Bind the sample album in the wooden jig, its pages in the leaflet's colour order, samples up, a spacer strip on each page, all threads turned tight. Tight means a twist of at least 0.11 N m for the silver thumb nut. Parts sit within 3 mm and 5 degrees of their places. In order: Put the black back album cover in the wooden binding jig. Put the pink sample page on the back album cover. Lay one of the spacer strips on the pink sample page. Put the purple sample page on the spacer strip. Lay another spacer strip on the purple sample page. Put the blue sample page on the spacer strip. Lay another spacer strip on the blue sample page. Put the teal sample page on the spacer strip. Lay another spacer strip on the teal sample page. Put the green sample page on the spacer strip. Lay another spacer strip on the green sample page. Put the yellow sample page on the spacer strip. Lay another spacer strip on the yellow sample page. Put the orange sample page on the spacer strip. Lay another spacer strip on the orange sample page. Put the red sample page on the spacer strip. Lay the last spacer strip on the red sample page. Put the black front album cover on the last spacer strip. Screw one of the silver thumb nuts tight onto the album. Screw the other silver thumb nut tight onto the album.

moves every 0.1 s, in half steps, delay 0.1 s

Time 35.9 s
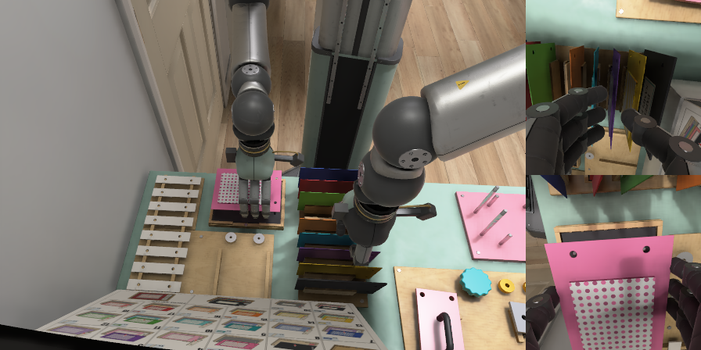C554 R490681368500600499496499400106t500437645i523561646m500561647r477560647e486621459 L533655325501599512493512401015t500517645i523485647m500485647r477485647e592539322

R500506503
hold
hold
hold
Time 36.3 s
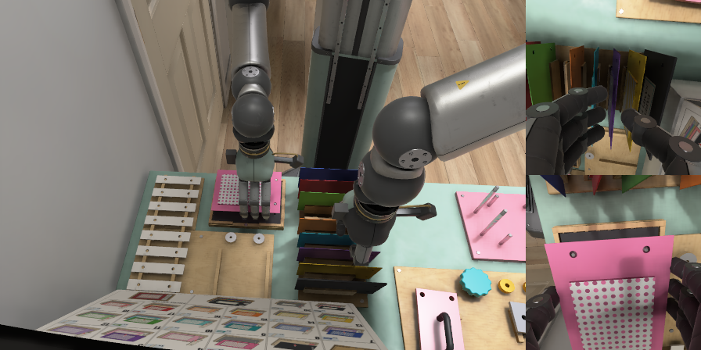C554 R490683368500600499495499400106t500437645i523561646m500561647r477560647e486621459 L533655325501599512493512401015t500517645i523485647m500485647r477485647e592539322

R500504503
R500512503
R500518503
R500522500
R500524500
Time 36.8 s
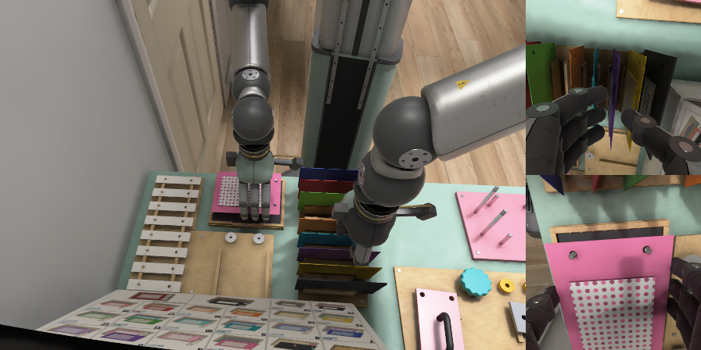C554 R490686369500600499495499400106t500437645i523561646m500561647r477560647e486621459 L533655325501599512493512401015t500517645i523485647m500485647r477485647e592539322

R501524501
R501514501
hold
hold
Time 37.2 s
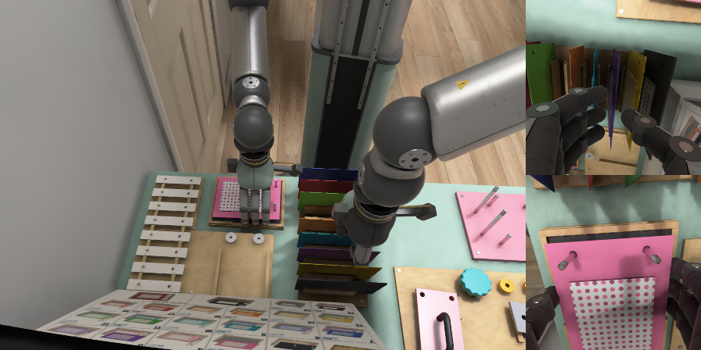C554 R490690368500600499495499400106t500437645i523561646m500561647r477560647e486621459 L533655325501599512493512401015t500517645i523485647m500485647r477485647e592539322

Rr500497501
Rt500505502i500500501m500499501r500502500
Rt500501502i500518497m500504501r500518497
Rt500494501i500525494m500505501r500524494
Rt500490500i500536484m500507500r500537484
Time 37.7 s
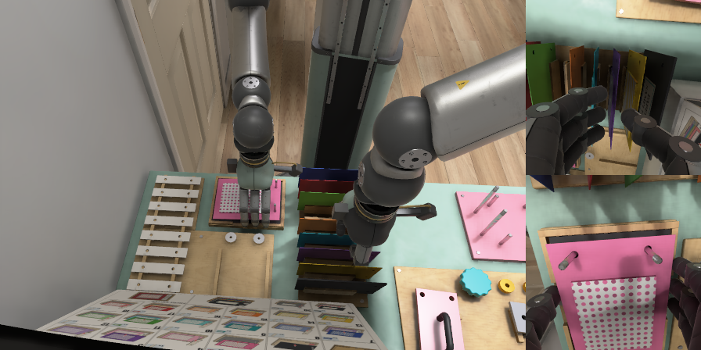C554 R490690368500600499496499400110t500437647i523575645m500565647r477574645e486621459 L533655325501599512493512401015t500517645i523485647m500485647r477485647e592539322

Rt500488498i500525487m500509499r500525487
Ri500517489r500516489
Ri500507494r500506494
Ri500503497
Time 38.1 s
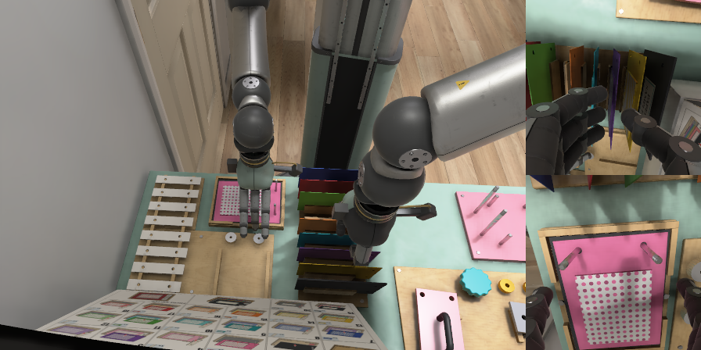C554 R490690368500600499495499400126t500426645i523601631m500574646r477598633e486621459 L533655325501599512493512401015t500517645i523485647m500485647r477485647e592539322

R500496503t500498500i500502498r500502498 L499500501t500499501i500502500m500503500r500502500
R500484503i500504496 L486504503t500500501i500501500m500501500r500501500
R499468501500498500500i500504496 L468508508497500500500t500495498i500503499m500504499r500504499
R489450506500488500500i500503497r500503498 L441514510493500502500t500498500i500502500m500502500r500502500
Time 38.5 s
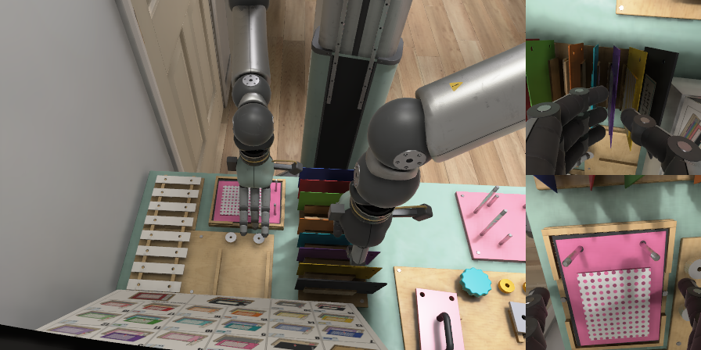C554 R490687368500600499496499400126t500424645i523600632m500574646r477596635e486621459 L530656325501599511493511401013t500516645i523486647m500486647r477486647e589540323

R475442512500478500500 L421524510493502502500t500496498i500502499m500502499r500502499
R454460517503464503500i500502498r500504497 L438536510494502500500t500492497i500504498m500504498r500504498
R438488521504454507500r500505496 L469542509t500501500i500499500m500501500r500501500
R434498523504450507500 L492538506t500497499i500502500m500502500r500502500
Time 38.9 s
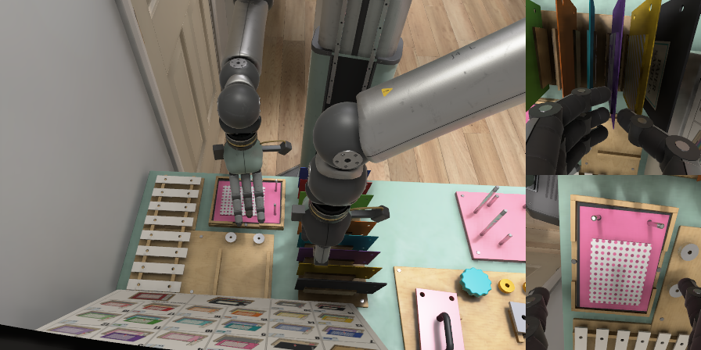C554 R480679371498600500522500402126t500424645i523599633m500574646r477600632e489621461 L517664327501600508492508401004t500511643i523489645m500490645r477490645e576547326

R431498523506448506500 L500528503499500501500t500495498i500503499m500504499r500503499
R433498524504446504500i500503498 L504512501t500492496i500505498m500505498r500505498
R433500524504442504500 Lt500503502i500499501m500498501r500498501
R431500523504438501500i500504496
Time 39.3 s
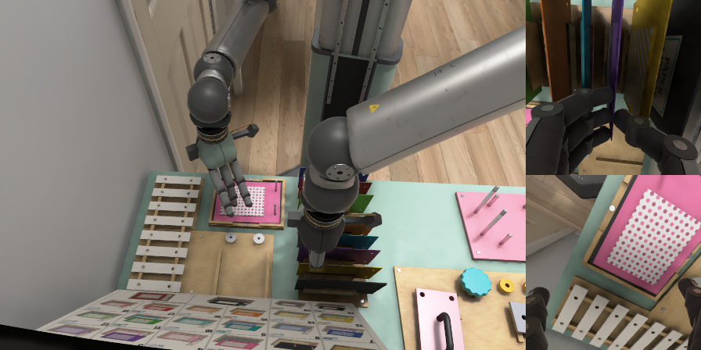C554 R465679376495600502560504420126t500424645i523600632m500574646r477602629e494621461 L517668327500600507492507401000t500509642i523491645m500492645r477491645e576550327

R428498523504434498500 Lt500507504i500497502m500495502r500496502
R431498523504432498500 Lt500503502m500498501
R431500523501430499500 Lm500499500r500499500
R437508523501432496500
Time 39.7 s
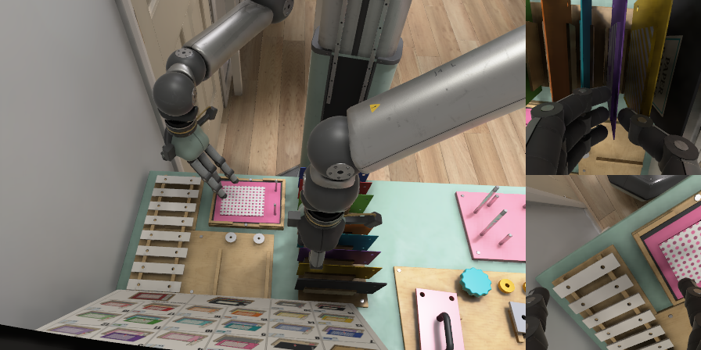C554 R449679381497600502592503460126t500424645i523602629m500574646r477602629e501621453 L517668327500600507492507401009t500514645i523488647m500488647r477488647e576550327

R450516518501440496500
R469524512498458496500
R489528506497476494500
R500516503497490497500
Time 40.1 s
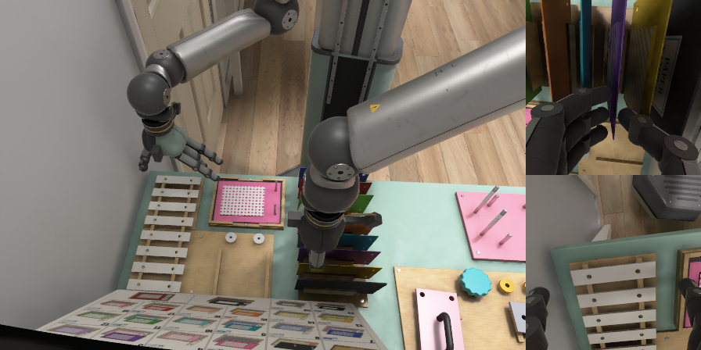C554 R442684384502600500600498492126t500424645i523603629m500574646r477602629e502622445 L517668327500600507492507401009t500514645i523488647m500488647r477488647e576550327

R501504501
hold
hold
hold
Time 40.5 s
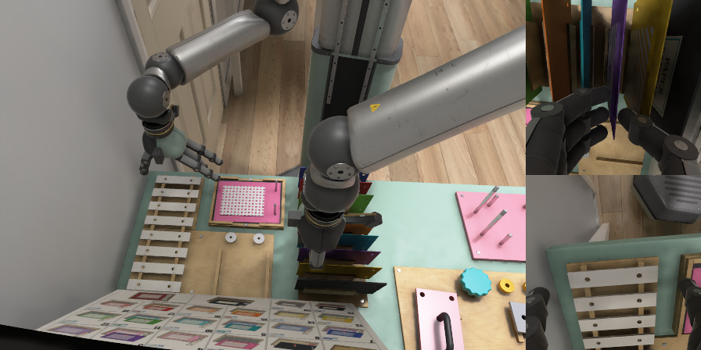C554 R442685384502600499600498494126t500424645i523603629m500574646r477602629e502622446 L517668327500600507492507401009t500514645i523488647m500488647r477488647e576550327

hold
R501512501t500504500m500496500 Lt500495500i500504500m500504500r500503500
R504526501503498500500t500507500m500493500 Lt500494500i500505500m500505500r500505500
R504530501t500510500m500490500 Li500505500m500505500
R501526501500500500500t500511500m500490500 Lt500494500i500505500m500506500r500505500
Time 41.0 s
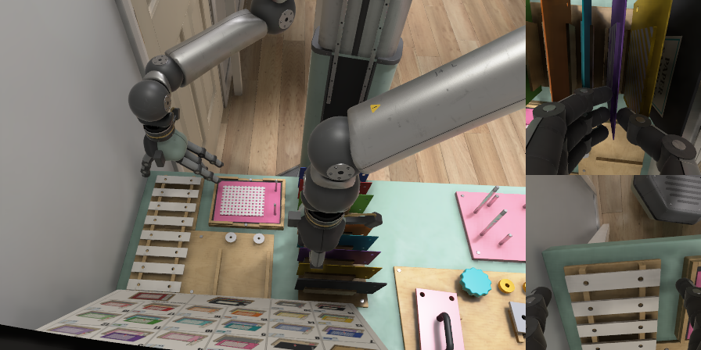C554 R442689384502600501600498494122t500429645i523603629m500568647r477603629e498622448 L517668327500600507492507401002t500510645i523491647m500491647r477491647e576550327

R500516500t500502501i500499501m500496501r500499500 Lt500497498i500502499m500502499r500501499
R501506501t500507502i500497503m500487502r500497502 Lt500491495i500505498m500504498r500504498
Rt500498500i500501500m500498500r500501499 Lt500485492i500507496m500507496r500506497
Rt500502499m500498499r500502499 Lt500483491i500508496m500508496r500508497
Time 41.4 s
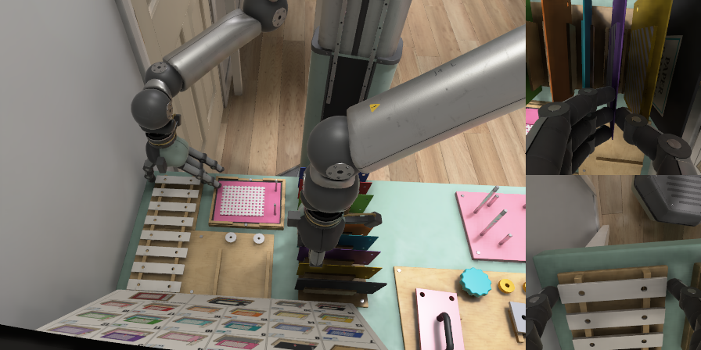C554 R442692384502600501600498494107t500435646i523601630m500559648r477600631e496622450 L517668327500600507492507401000t500508645i523493647m500493647r477493646e576550327

Rt500504501i500499500m500494501r500501500 Li500509496m500508496r500508497
Rt500512502i500496504m500482502r500494505
Rt500518503i500494505m500471501r500494505
Ri500493505m500473501r500491507 Lr500507497
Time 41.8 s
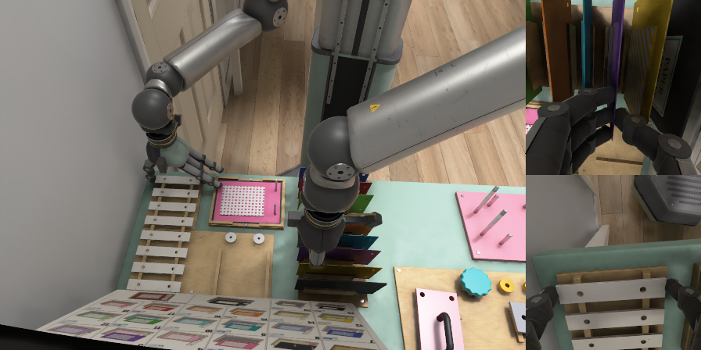C554 R442692384502600501600498494105t500435646i523599633m500558648r477599632e496622450 L517668328500600507492507401000t500508645i523493646m500493646r477494646e576550327

Rt500520501i500493505m500472499r500494504
Ri500493505r500496503
Rt500518501i500493504m500473499
Rt500516502i500493504m500475500 L503500500
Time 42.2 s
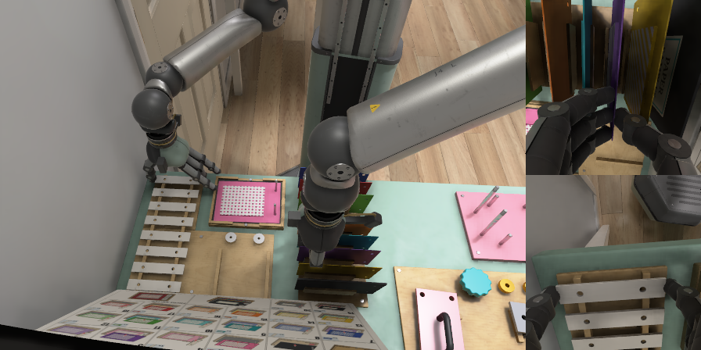C554 R442692384502600501600498494104t500436646i523591638m500558647r477589640e496622450 L517668327500600507492507401000t500508645i523493646m500493646r477494646e576550327

Rt500513502i500494503m500479501
Rt500511502i500493503m500483501r500499500
Rt500509501i500494503m500487501
Rt500507501i500494503m500489501
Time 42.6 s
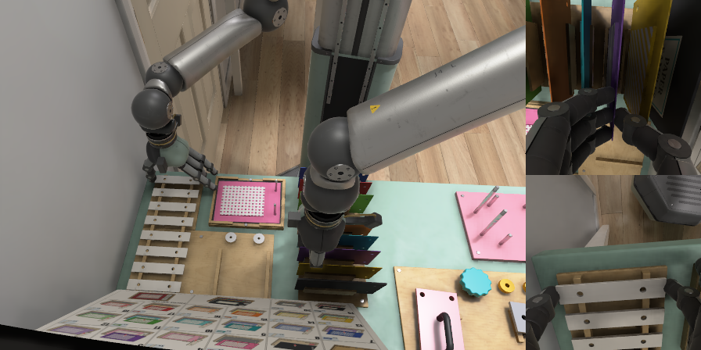C554 R442692384502600501600498494105t500436645i523583643m500558647r477589640e496622450 L517668327500600507492507401000t500508645i523493646m500493646r477494646e576550327

Rt500506501m500491501r500496503
Rt500507501i500499501m500488501r500494504
Rt500511502m500483501r500495503e503498506
R501494501t500518503m500474501r500500499 L503494500
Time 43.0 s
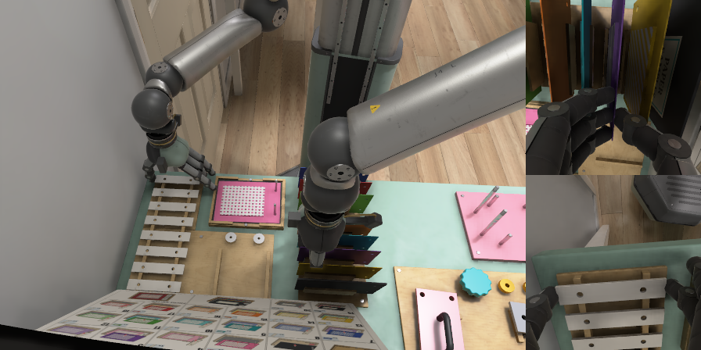C554 R442692384502600501600498494105t500436645i523579645m500559647r477588641e497622450 L517668327500600507492507401000t500508645i523493646m500493646r477494646e576550327

R501482501t500520502m500471500r500500499 L503484500
R506466500499504501500t500519502i500499500r500498501 L501468496503500500500
R524450495499518501500r500494503 L500446489516500498500e503466497
R546448489501534501500r500493504e524494515 L502424483528500496500e497458497
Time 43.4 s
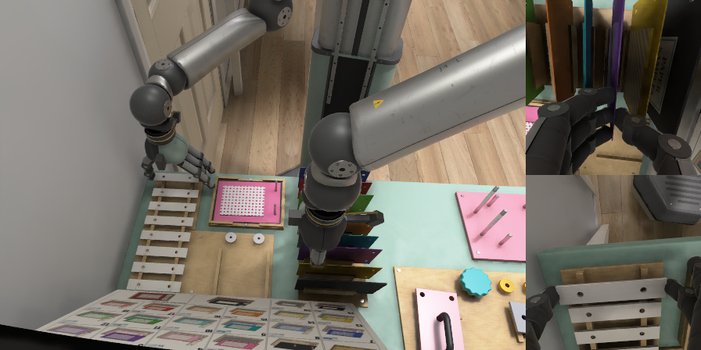C554 R443687383502600500600498491104t500437645i523578645m500558647r477585642e502622449 L517663327501600510492510401000t500508644i523493646m500493646r477494646e577546326

R569464483501550501500t500518502r500495502e508494535 L501404479532500498500e494452497
R581484478500560500500e493494545 L498396479528498499500
R584492478499564499500t500517502m500473500r500498501e481496543 L491402480518492504500
R586492477499566499500 L483416481512482511500
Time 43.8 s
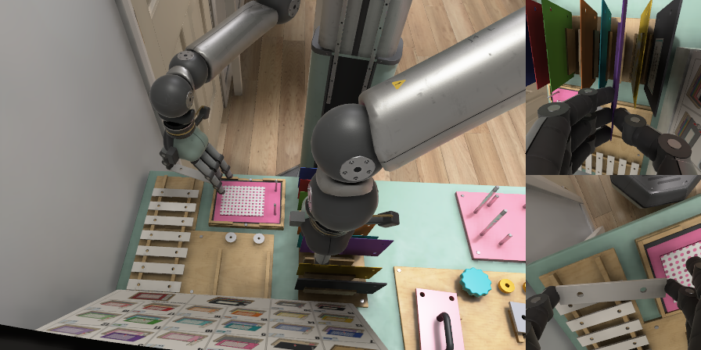C554 R458681379501600500589499454104t500437645i523578645m500558647r477579645e501620459 L517643322501595530494530405000t500507644i523493646m500493646r477493646e578535325

R587490475499566499500 L477442481513468518500
R587492475499564499500 L471466481516460524500
R590492475499564499500 L470476480516458526500
R589490477500564497500 L468474478516458526500
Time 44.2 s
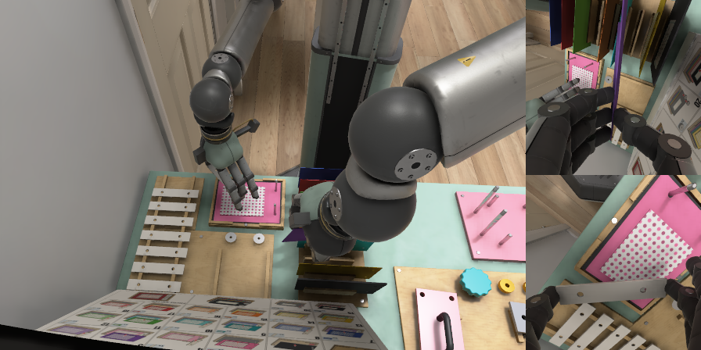C554 R477679374500600499555499417104t500437645i523578645m500558647r477578645e491620463 L510631317479590537512540409000t500507644i523493646m500493646r477493646e590538323

R586490477500564497500 L471476484516462524500
R584492478500564497500 L476480488513468521500
R572494483500556500500 L483486492507478515500
R558500486500544500500 L490490496503488508500
